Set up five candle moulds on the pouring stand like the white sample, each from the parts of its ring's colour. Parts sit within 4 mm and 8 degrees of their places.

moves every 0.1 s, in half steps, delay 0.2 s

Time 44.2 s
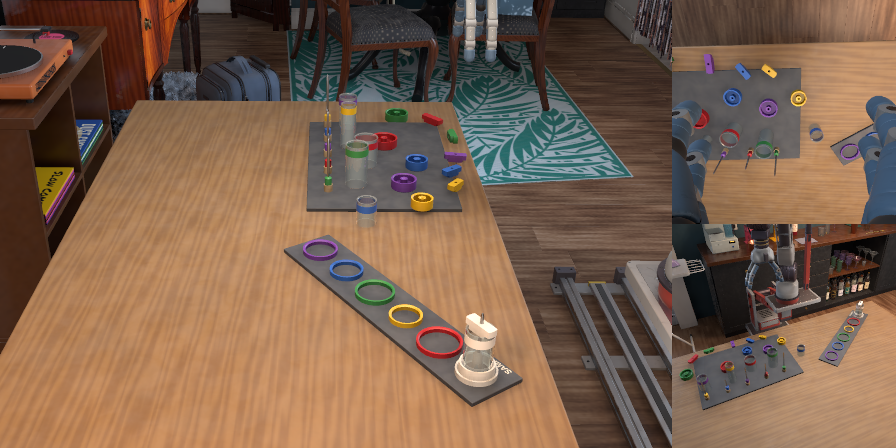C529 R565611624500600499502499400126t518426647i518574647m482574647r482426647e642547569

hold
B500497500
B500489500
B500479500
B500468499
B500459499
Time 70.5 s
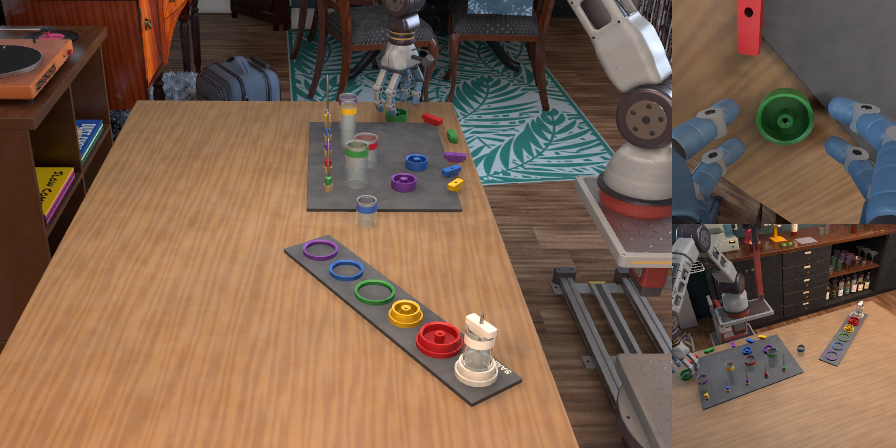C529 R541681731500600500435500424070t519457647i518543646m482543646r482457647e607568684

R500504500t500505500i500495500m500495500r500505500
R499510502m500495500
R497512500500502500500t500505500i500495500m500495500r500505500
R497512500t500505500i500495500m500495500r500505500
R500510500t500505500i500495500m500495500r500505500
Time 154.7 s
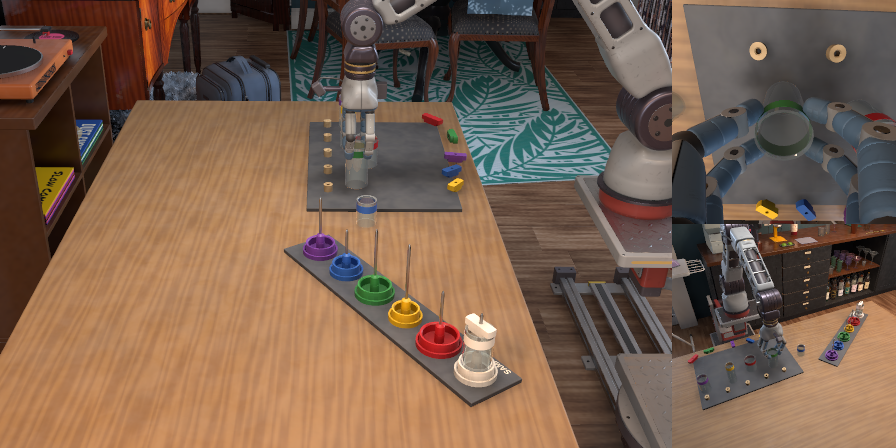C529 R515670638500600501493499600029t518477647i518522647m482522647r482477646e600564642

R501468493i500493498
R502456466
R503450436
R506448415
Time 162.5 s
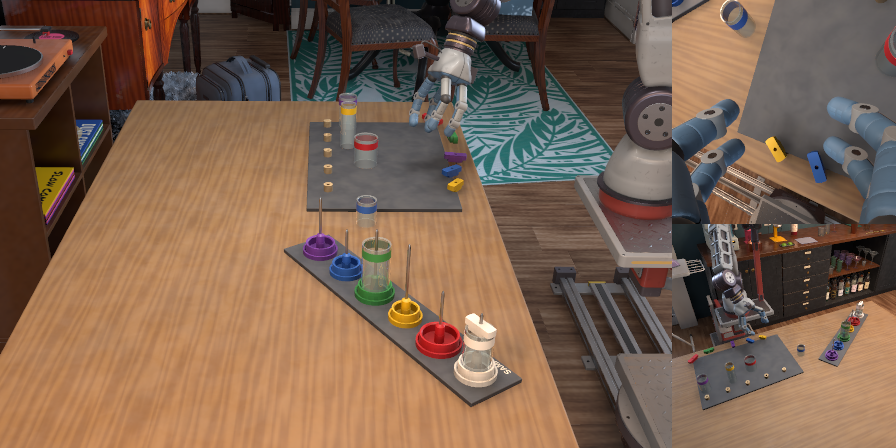C529 R552659644466586462468528591069t519457646i518542646m482542646r482457646e645545649

R528526599516512512500
R530528598515512510500
R528528596516514505500
R528528596518514504500
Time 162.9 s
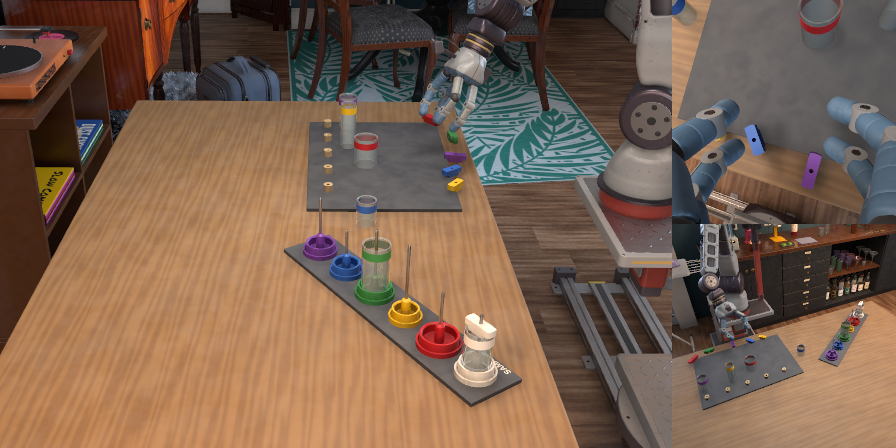C529 R559664667453584473474515595069t519457646i518543646m482542646r482457646e648545651

R528530596514514501500
R526534592513514500500
R520536577510512497500
R515536558507508495500
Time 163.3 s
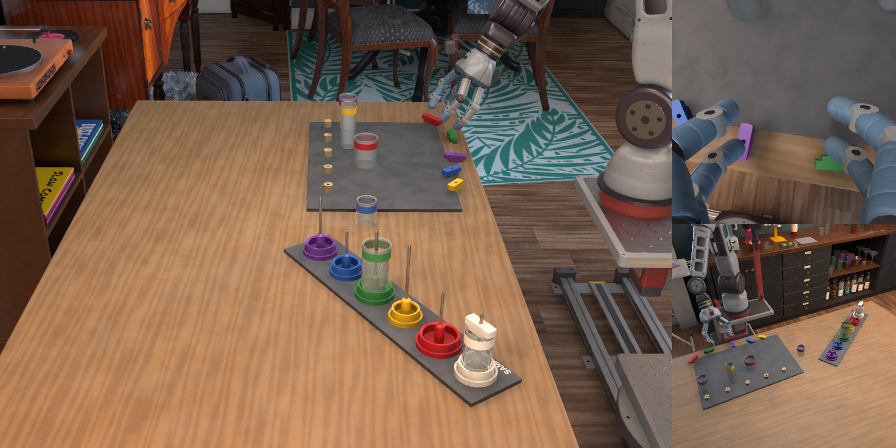C529 R565670688448585487483504598069t519457646i518543646m482542646r482457646e646546657

R508532532504504495500
R504524511
R502514501
R500504500
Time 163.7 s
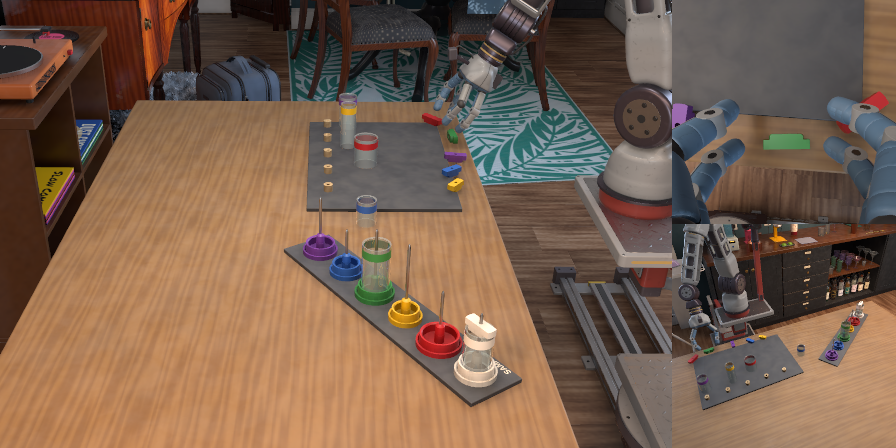C529 R569678701450586495489500599069t519457646i518543646m482542646r482457646e641548665

hold
hold
R498514499
R498526499498500499500
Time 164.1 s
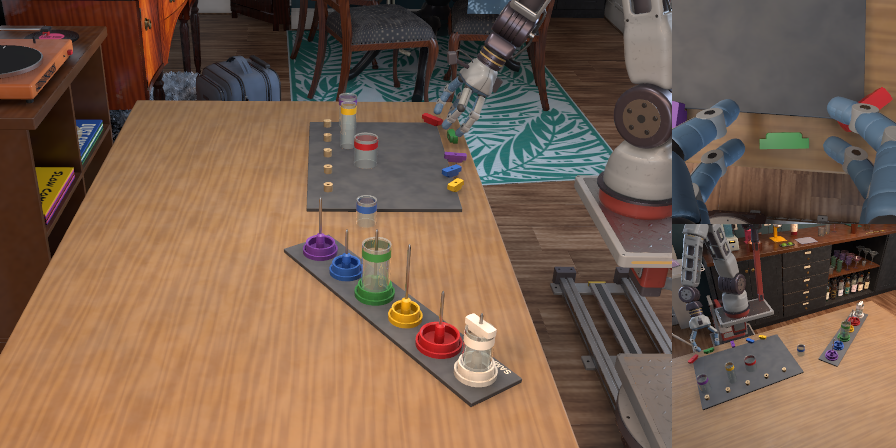C529 R569680702450586495489500599069t519457646i518543646m482542646r482457646e640548666

R498530499
R500522500
R500512500
hold
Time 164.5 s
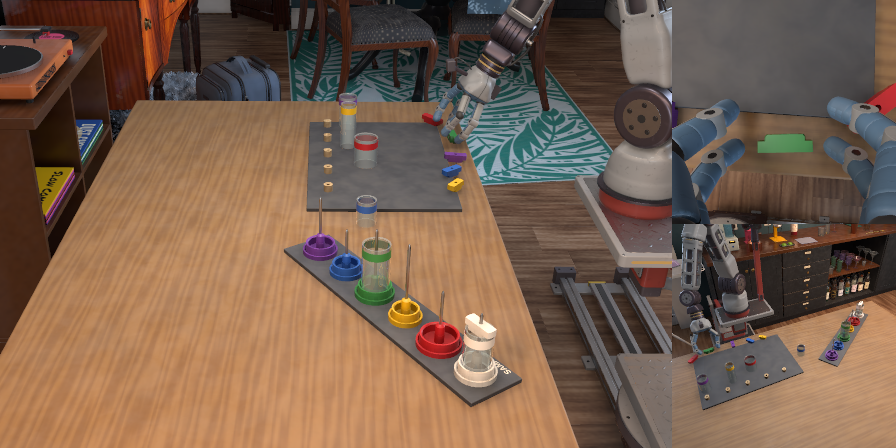C529 R569685701451587494489500599069t519457646i518543646m482542646r482457646e637550669

R500500500
hold
Rt500510500i500490500m500490500r500509500
Rt500512500i500489500m500490501r500510501
Ri500490500m500490501r500510501
Rm500490501r500509501
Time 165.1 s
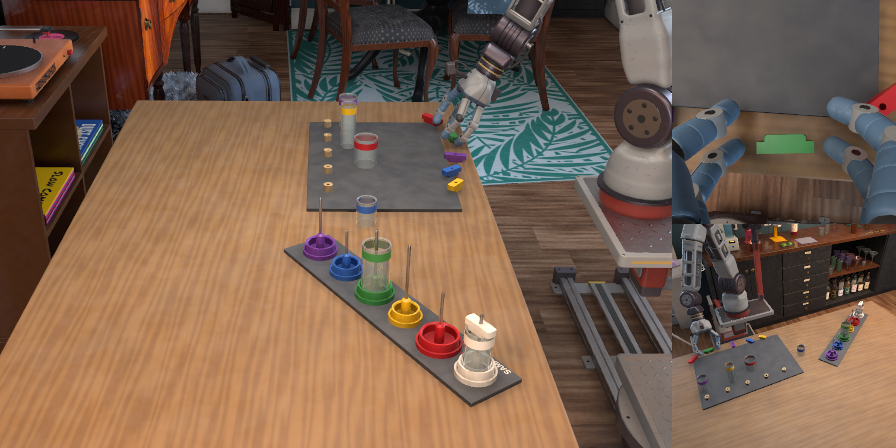C529 R569686701450587495489500599066t519459646i518541647m482541646r482458646e636550670

Rm500490500r500510500
Rm500489499r500511500
Rm500489498r500511499
Rr500511499
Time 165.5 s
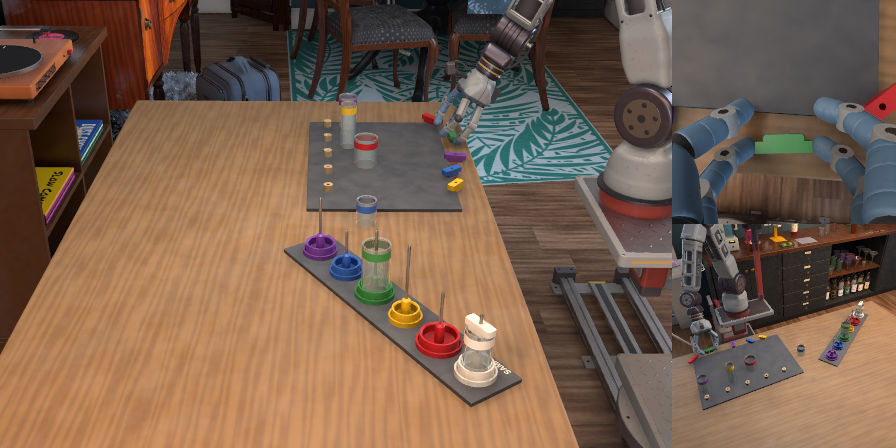C529 R569685701450587495489500599046t519469646i518531647m482531648r482468648e636550670

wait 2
R498486499502500501500
R498470493504496501500
R493464474509488502500
R486468456513478503500
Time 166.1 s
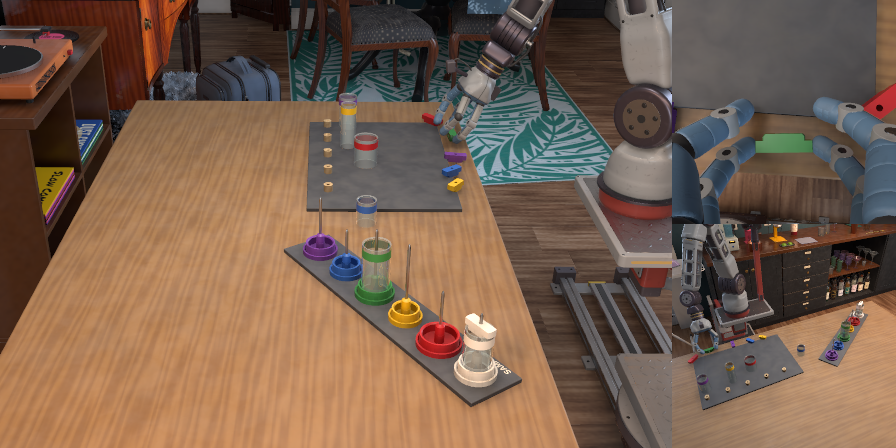C529 R569683701450587495489499599046t519469646i518531647m482531648r482468648e636550669

R485474445516472502500
R485480445516470502500
R487486446514470501500
R485488448514470501500
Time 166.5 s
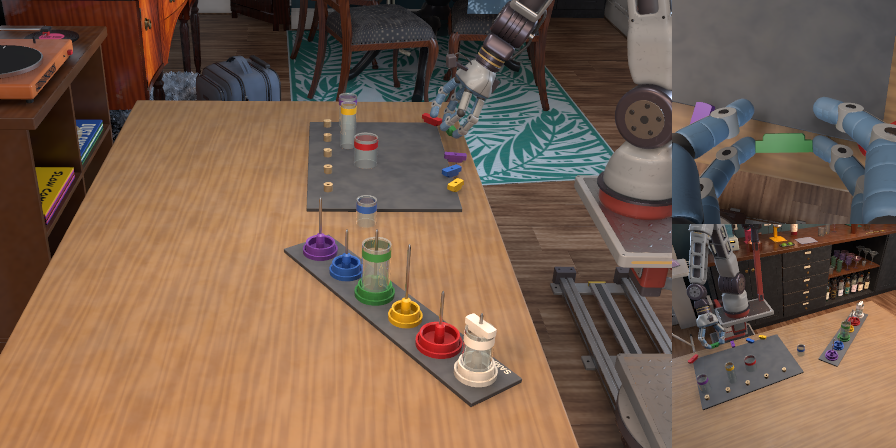C529 R566677691450586495473489596046t519469646i518531647m482531648r482468648e642547660

R486486450514470501500
R487488452514470501500
R487490452514472501500
R487490452514472501500
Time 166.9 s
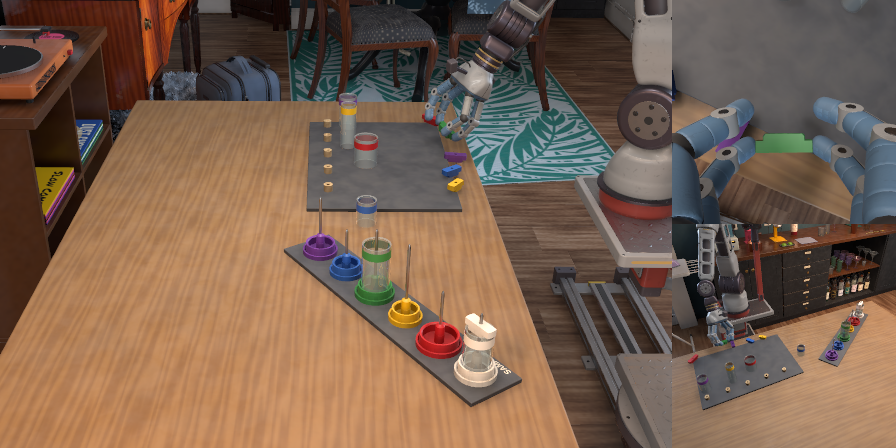C529 R563674680450587494452478585046t519469646i518531647m482531648r482468648e645546655

R488490454516470502500
R488490454516470502500
R488490454515472504500
R489490456515472504500
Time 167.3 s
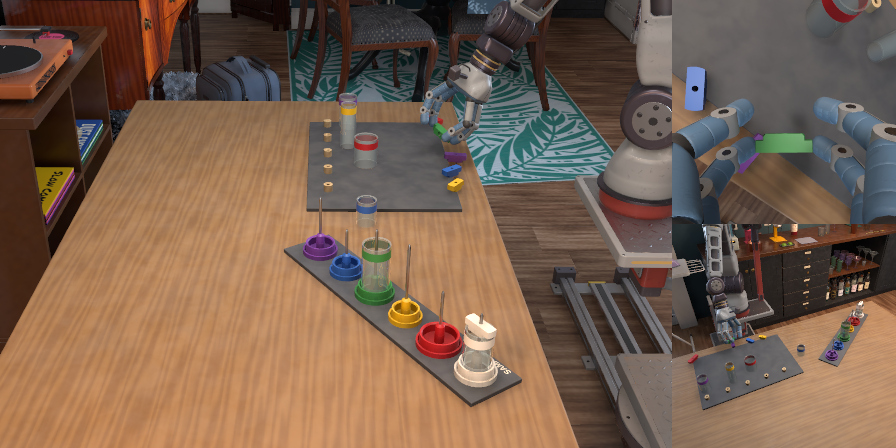C529 R560672670451587493435468569046t519469646i518531647m482531648r482468648e647545651

R490492458516472502500
R488492457515470504500
R488492457515470504500
R488490457515472504500
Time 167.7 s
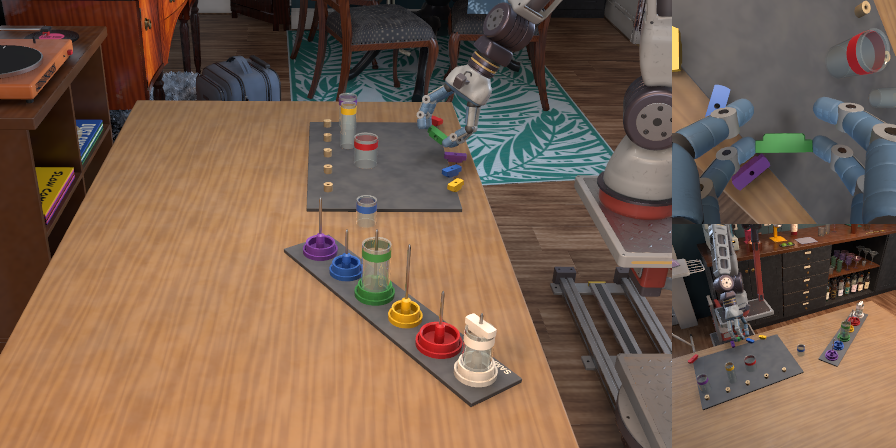C529 R557670659450586493422459547046t519469646i518531647m482531648r482468648e649545648

R488490457516472505500
R490492458516472505500
R490494458516472505500
R490492458516472505500
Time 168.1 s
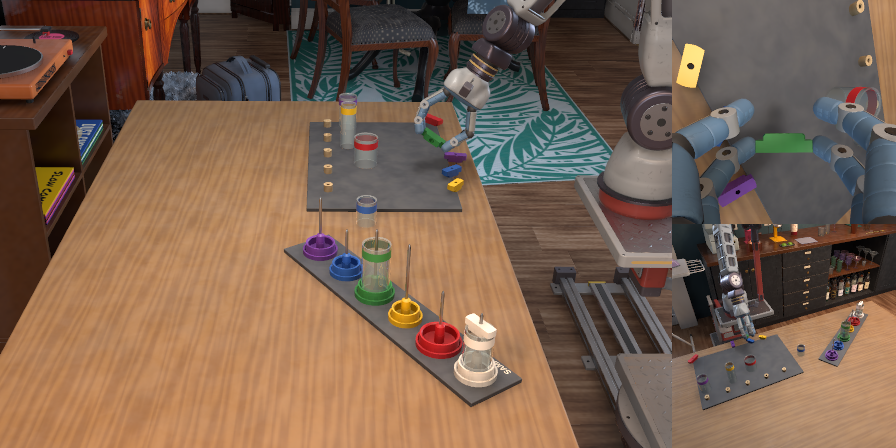C529 R555668651449585493416452527046t519469646i518531647m482531648r482468648e650544646

R490492458515470507500
R488492457515470507500
R488492457515472507500
R490492458515472507500
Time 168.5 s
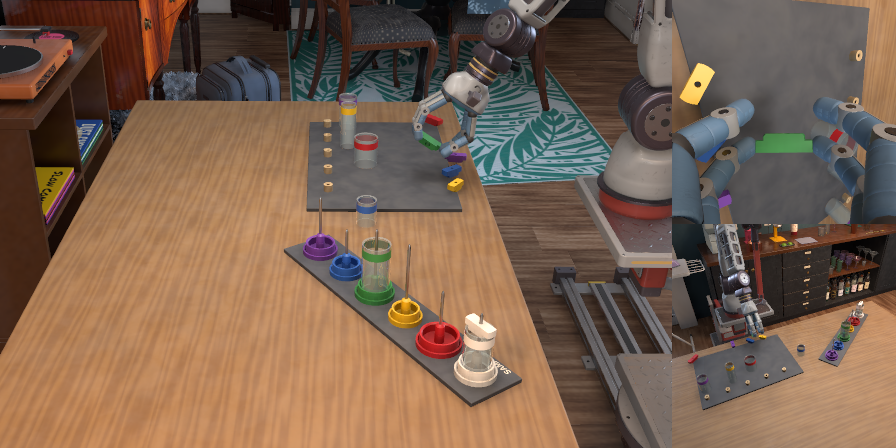C529 R552667641446584491416446499046t519469646i518531647m482531648r482468648e650544645

R490492458515472507500
R488492457515472507500
R488492457517472508500
R488490457517472508500
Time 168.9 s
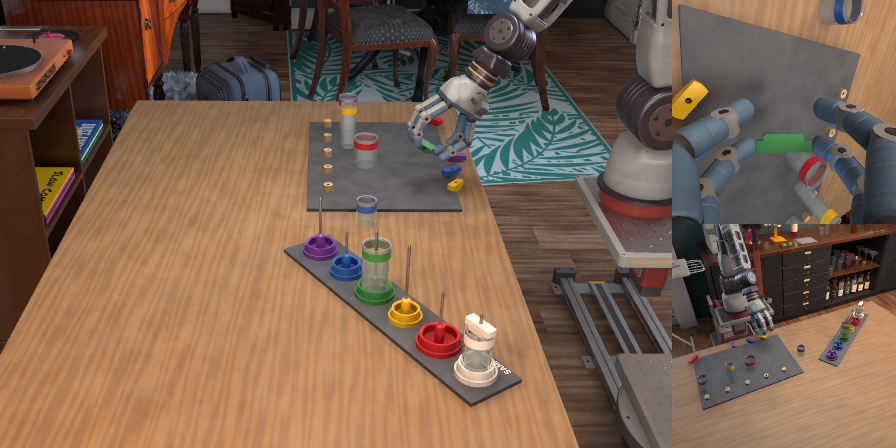C529 R550666633445583490420444478046t519469646i518531647m482531648r482468648e650544644

R489490456515474510500
R489492456515474510500
R489492456515472510500
R489490456515472510500
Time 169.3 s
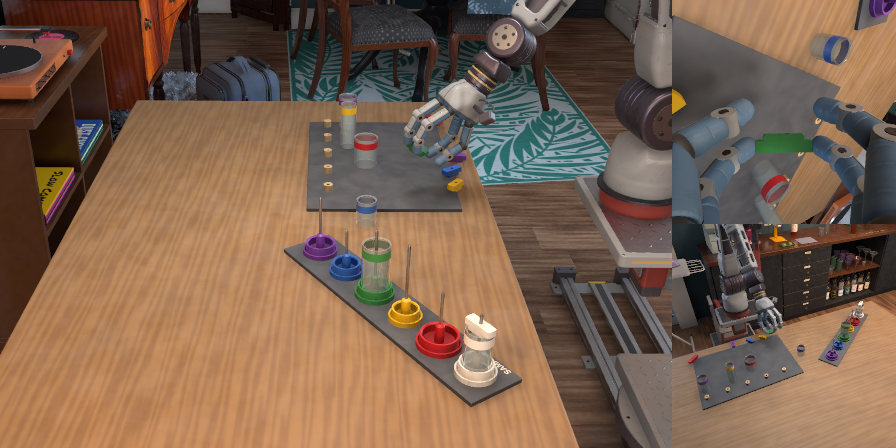C529 R547664622441580488432443453046t519469646i518531647m482531648r482468648e648545642

R488492454515472510500
R488492454514472511500
R489492453514472511500
R489492453514472511500
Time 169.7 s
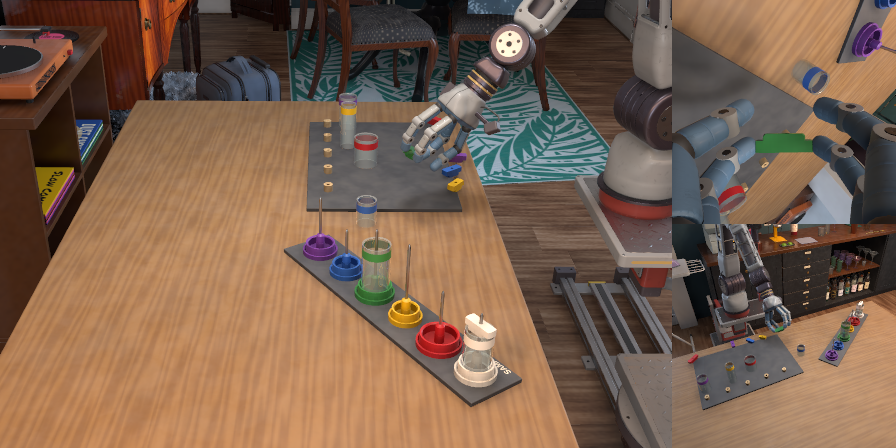C529 R544662613438577485448446433046t519469646i518531647m482531648r482468648e646545640

R487492452516474512500
R489492450514474514500
R489492450514474514500
R489492450516474512500
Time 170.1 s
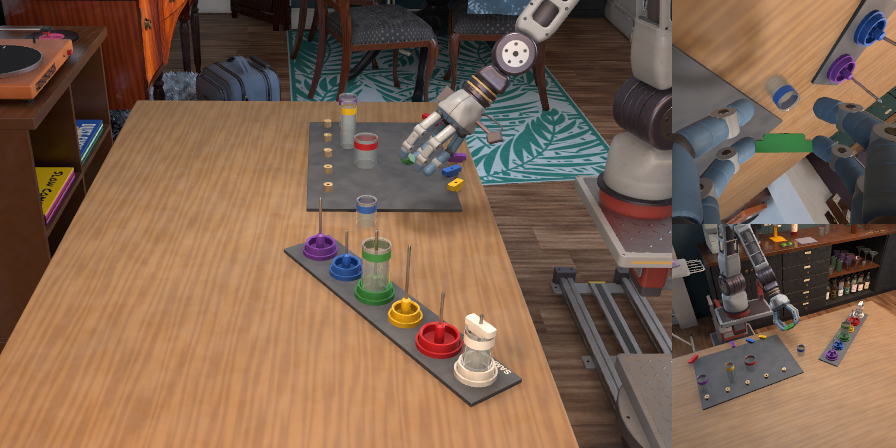C529 R542661602435574481468451419046t519469646i518531647m482531648r482468648e643546637

R487492449516474512500
R485492448514474514500
R487492446514474514500
R487492446514474514500
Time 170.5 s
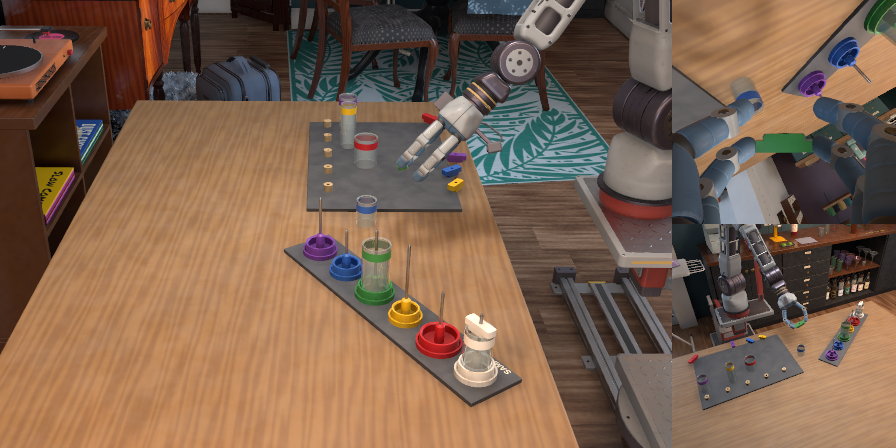C529 R538659591432569477490459409046t519469646i518531647m482531648r482468648e640547634

R485492445513474516500
R485492442513474516500
R484492439513474516500
R486494438512474517500
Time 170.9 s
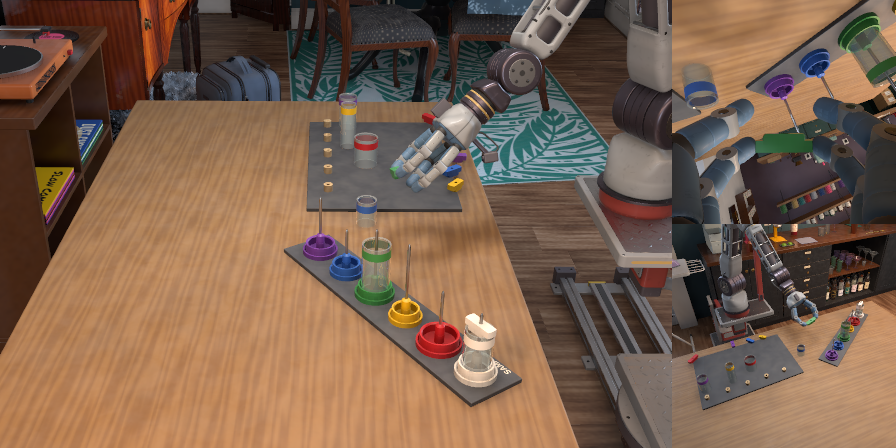C529 R535658579430565470512469406046t519469646i518531647m482531648r482468648e636548630

R484494436512476517500
R483494435512476517500
R481492431511476519500
R482494427511476519500
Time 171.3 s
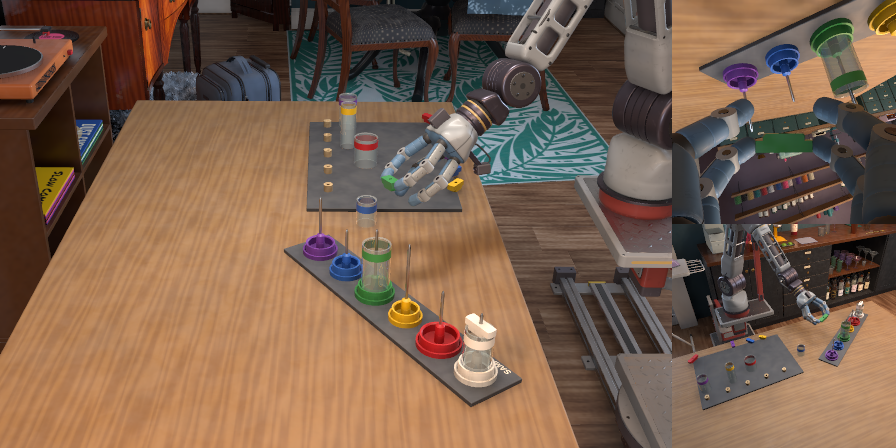C529 R531656565428559463533481407046t519469646i518531647m482531648r482468648e631550624

R481496424511476519500
R480498423509478517500
R480506428508480516500
R484512439506484512500
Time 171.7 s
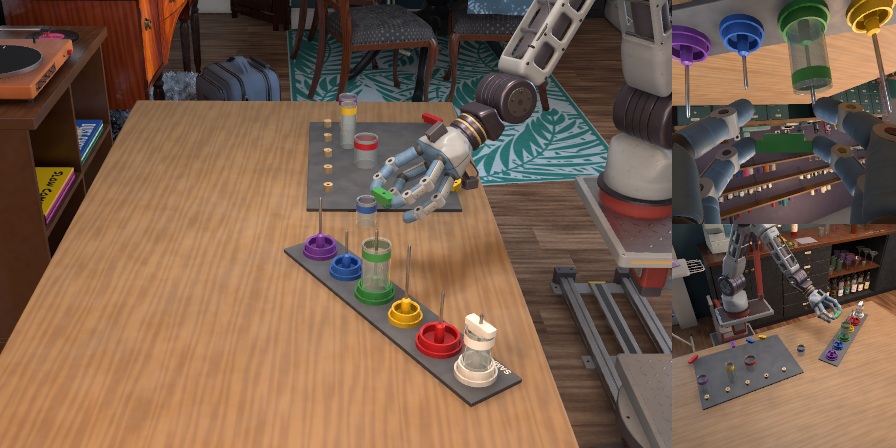C529 R528655550428553456548493413046t519469646i518531647m482531648r482468648e627553619

R490508464502492507500
hold
hold
hold
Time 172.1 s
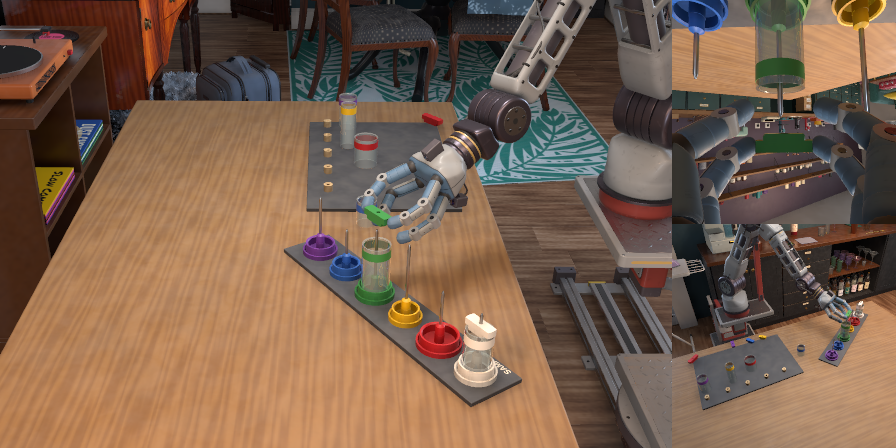C529 R525657540428550451556500417046t519469646i518531647m482531648r482468648e621557612

hold
R500500500
R500506500
R501514498
R501516498503500500500
hold
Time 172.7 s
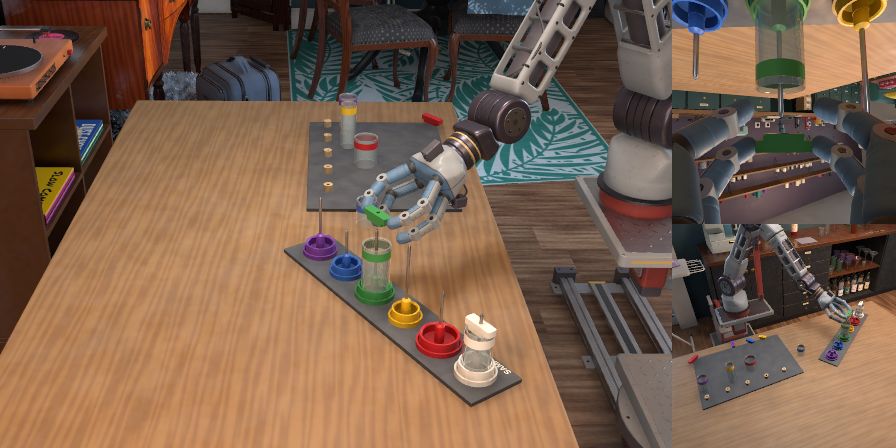C529 R525658540428550451556500417046t519469646i518531647m482531648r482468648e621558611

hold
hold
R500502503501500498500
R500506503505502494500
R500508503506502492500
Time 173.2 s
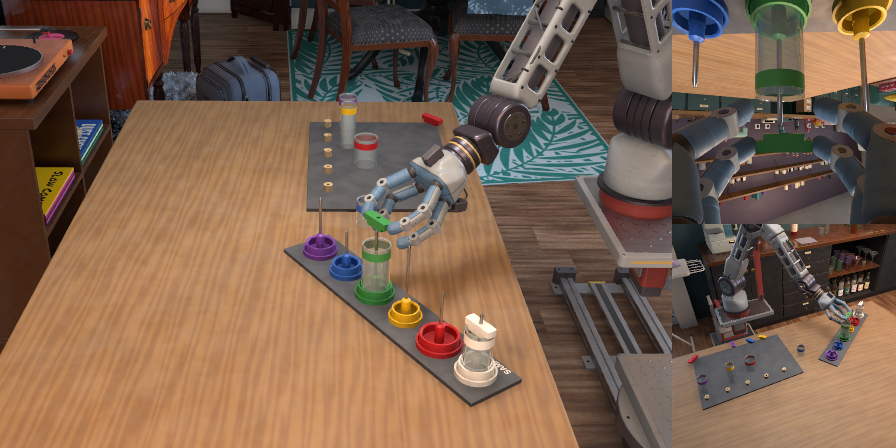C529 R525659540428550452556501417046t519469646i518531647m482531648r482468648e620558611

R502508504505502494500
R502510504504502495500
R500510500
R500512500
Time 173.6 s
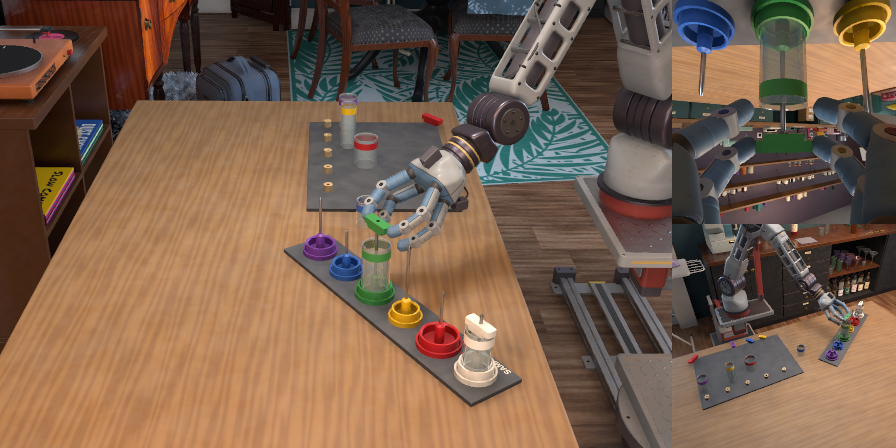C529 R525661541430555455555501416046t519469646i518531647m482531648r482468648e620558611

R499510502
R499510502
R500510500
R500510500
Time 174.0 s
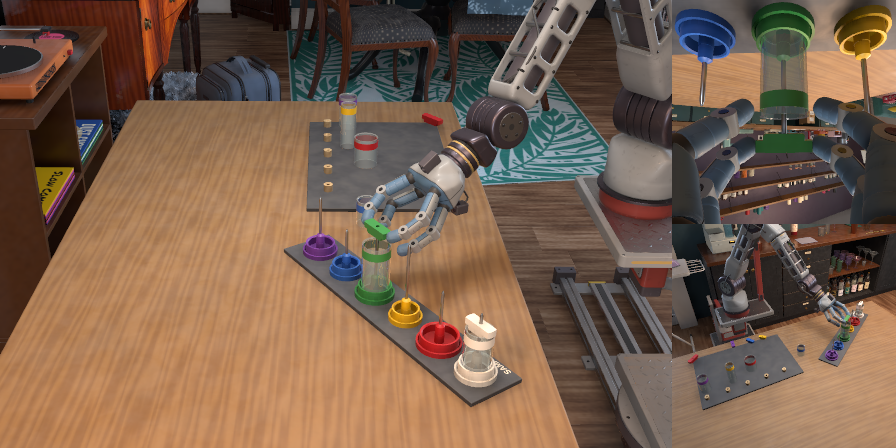C529 R525664541430556455555501416046t519469646i518531647m482531648r482468648e619559610

R500510500
R500512500
R500510500
R500510500
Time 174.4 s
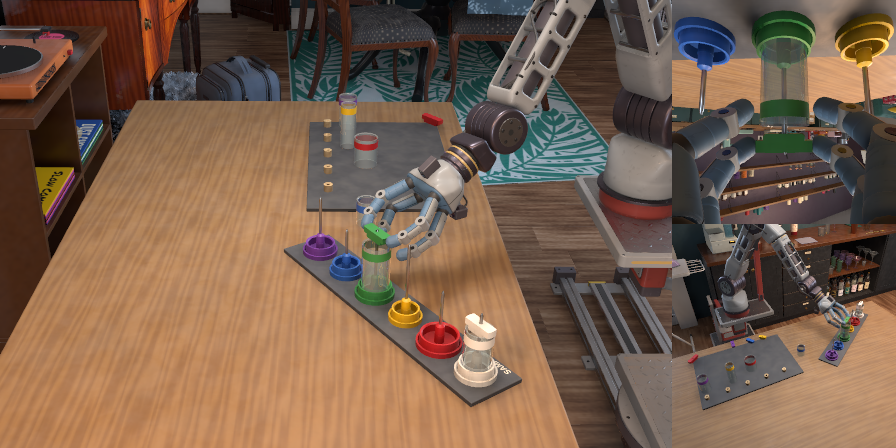C529 R525665541430556455555501416046t519469646i518531647m482531648r482468648e618560609

R500510500
R500510500
R500510500
R500508500
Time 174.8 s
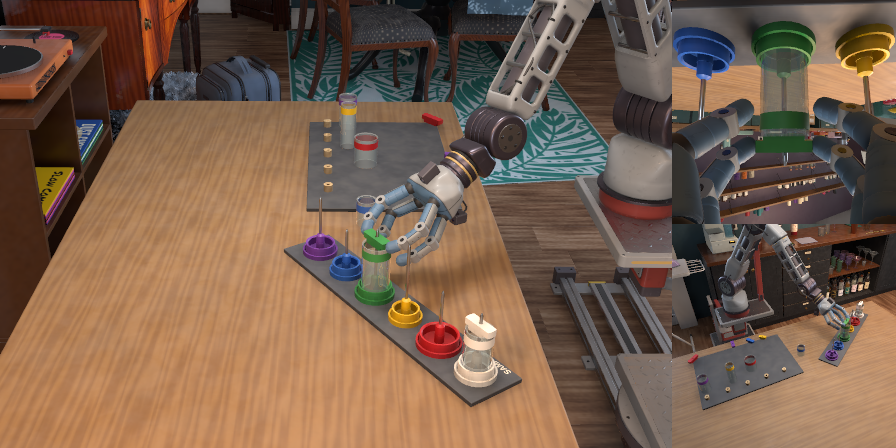C529 R525668541430556455555501416046t519469646i518531647m482531648r482468648e617561608

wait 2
Rm500491498r500509499
R500502500m500497500r500503500
R500500500m500501500r500499500
Rt500499500i500501500
R500498500t500498500i500502500m500501500r500499500
R500494500m500501500r500499500
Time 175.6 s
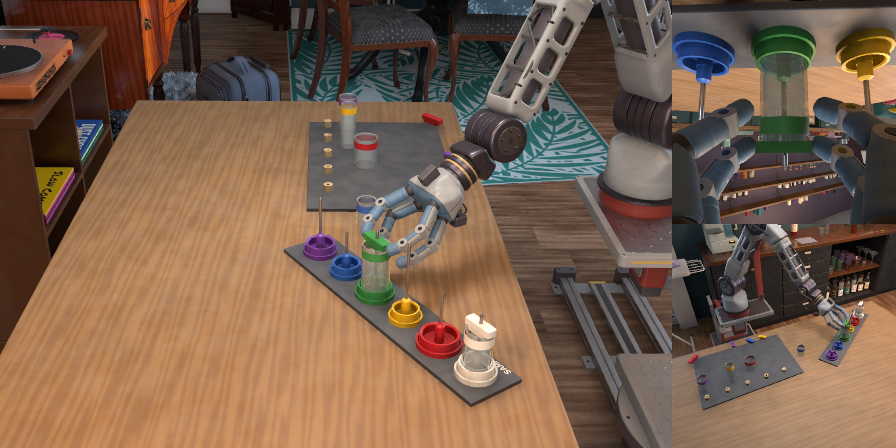C529 R525669541430556455555501416046t519469646i518531647m482532648r482466649e617561608

R500482500t500497500i500504500m500503500r500497500
R500468503t500494500i500506500m500507499r500494499
R500450513498502499500t500491500i500509500m500509499r500491498
R499444530498504496500t500489500i500511500m500510499r500490498
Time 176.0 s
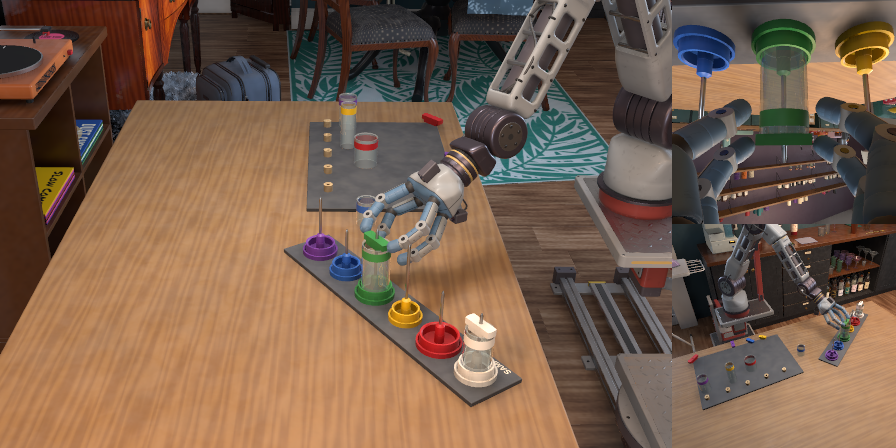C529 R525666541430556455555501416052t519466646i518534647m482534648r482465649e617560609

R497456559499508492500i500507500r500493499
R496476586501512486500t500497500
R494490600502516481500r500499500
R496496602502518478500
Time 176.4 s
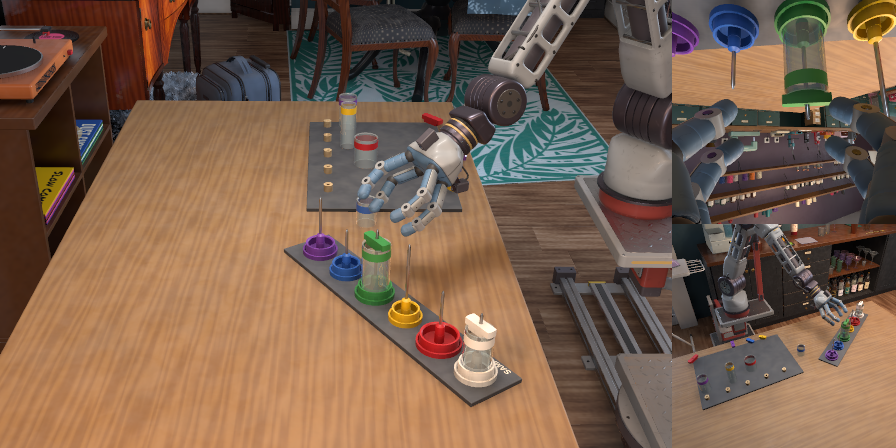C529 R525656553432560459550497413073t519455646i518544647m482545647r482455647e625554619

R494500600503518477500
R493502599504518475500
R493504599503520474500
R494506597503520474500
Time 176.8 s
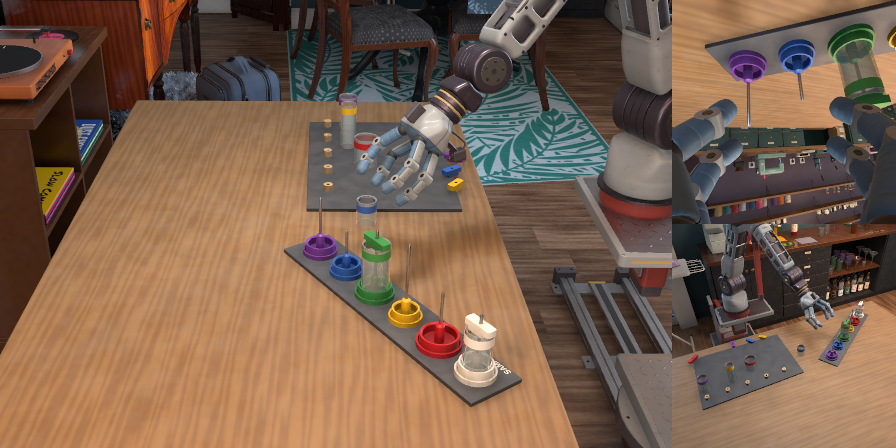C529 R524656572437570467539492408073t519455646i518544647m482545647r482455647e628551626

R493506596503520474500
R492508593503522474500
R495508590504522475500
R494506587504522475500
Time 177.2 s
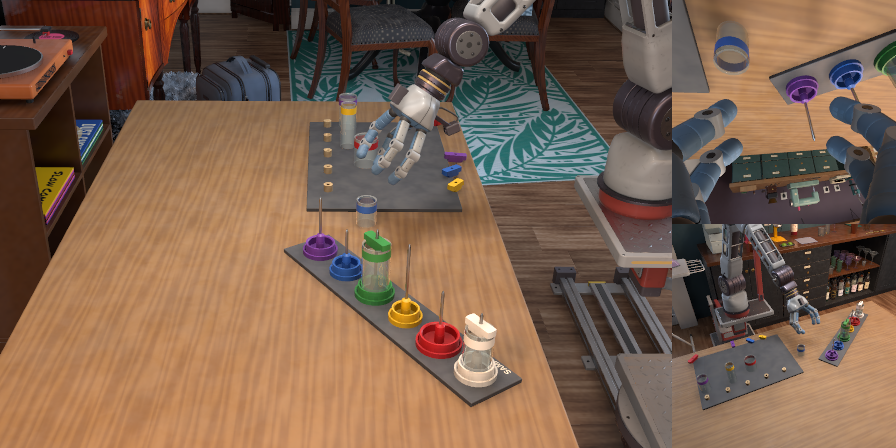C529 R523657593448582477523487403073t519455646i518544647m482545647r482455647e629550632

R494508587504522475500
R493508586504524475500
R493508586504524475500
R494510587504522475500
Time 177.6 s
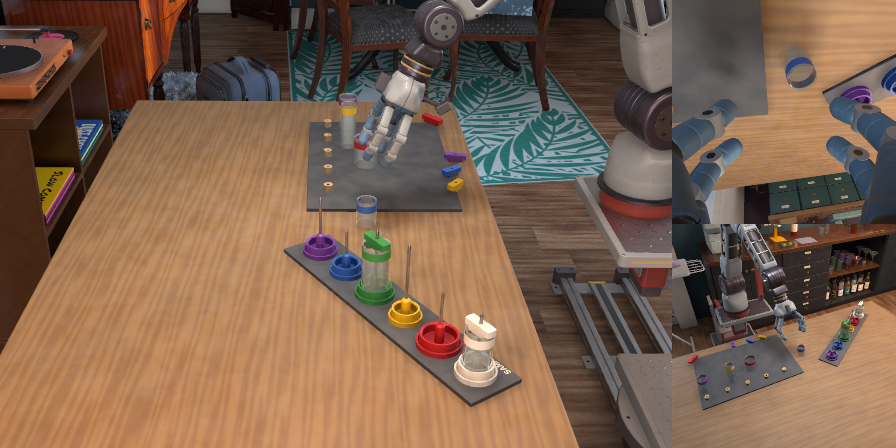C529 R523659615463592487501487401073t519455646i518544647m482545647r482455647e625551637

R494510587504522475500
R494510587504524475500
R493512589503526477500
R495512590505524478500
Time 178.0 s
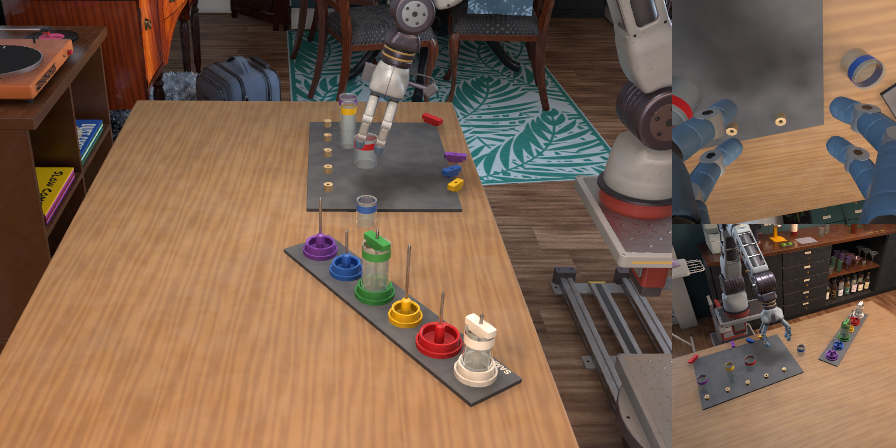C529 R522661632477597494485490402073t519455646i518544647m482545647r482455647e620552641

R493514592503524480500
R493516589502524481500
R496518579502520484500
R497520562503514487500
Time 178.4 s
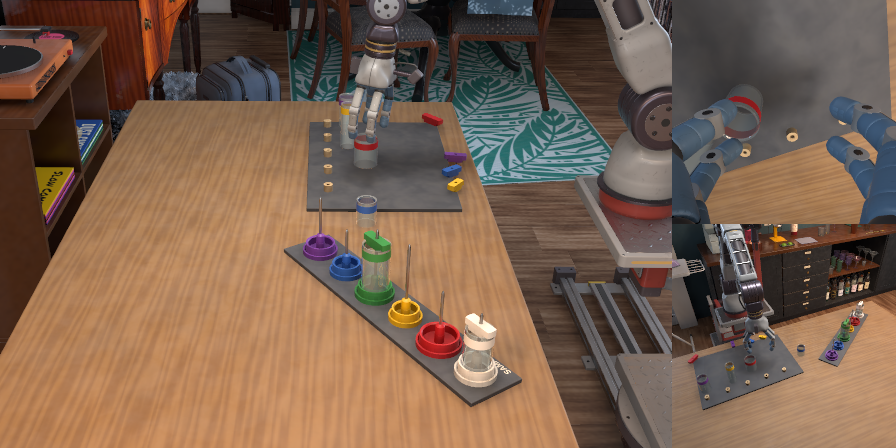C529 R521664651492600498465496406073t519455646i518544647m482545647r482455647e612556647

R498522534502508494500
R498520512501504498500
R500512500
hold
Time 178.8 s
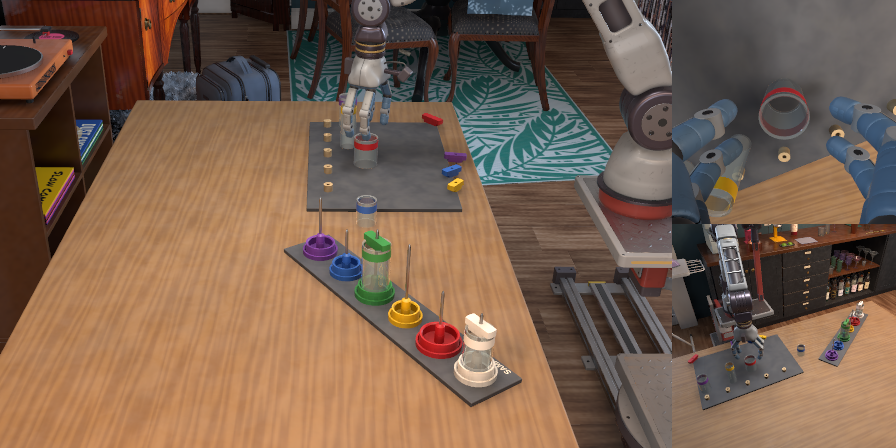C529 R521668662500600500457500410073t519455646i518544647m482545647r482455647e605561652

hold
hold
R500516500t500504500i500497500m500497500r500503500
R497532500t500507500i500493500m500493500r500507500
R497536500t500510500i500490500m500490500r500510500
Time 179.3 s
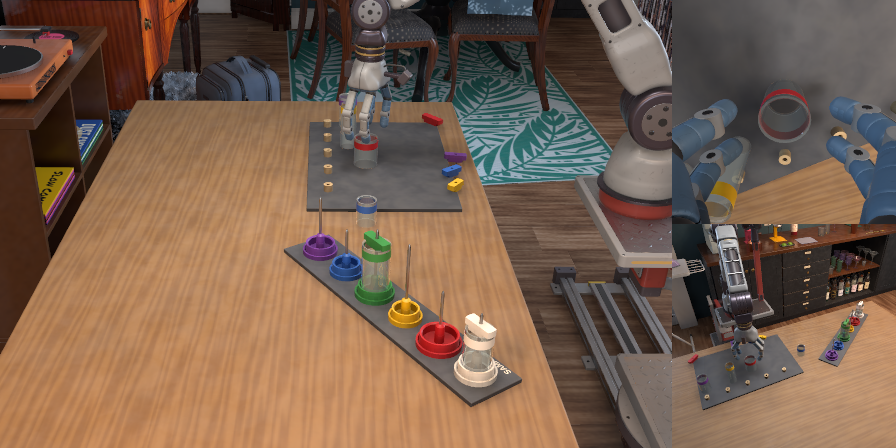C529 R521669662500600500456500410073t519456646i518544647m482545647r482455647e604561652

R500528500t500511500i500488500m500489500r500511500
Rt500511500i500488500m500489500r500511500
R500506500t500511500i500489500m500488500r500512500
Rt500502500i500496499m500495499r500504499
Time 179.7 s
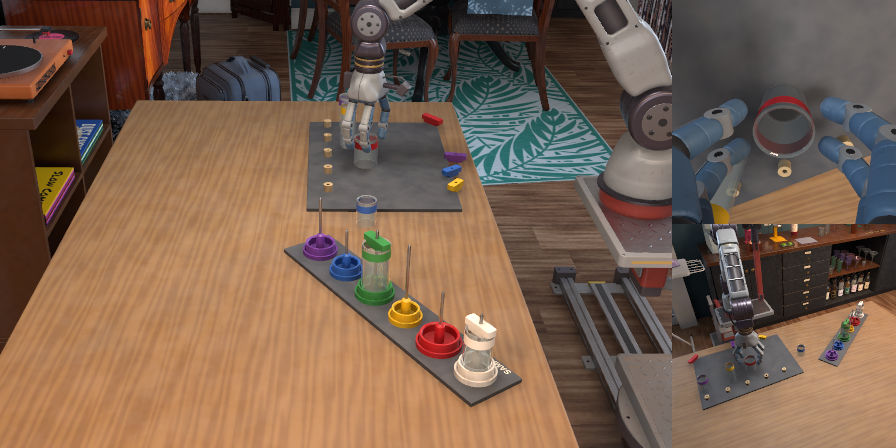C529 R521676663500600500457500410054t519466646i518535647m482536647r482464647e601563652

Rt500506499i500491498m500490498r500510498
Rt500502500i500498500m500498500r500502500
Rt500501500i500498500m500498500r500502500
Rt500504499i500494499m500493499r500507499
